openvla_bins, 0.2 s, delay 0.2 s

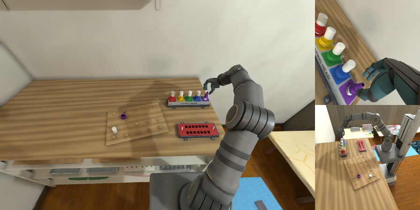R 320 -90 743, -2 68 74, -32 -70 64, 30, tips 13 17 104, 20 60 105, 5 60 105. Base. Camera 583, 0 -70 -72

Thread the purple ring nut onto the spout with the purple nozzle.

91 136 124 128 122 122 137 128 128 128 128 128 128 128 128 128 128 128 128
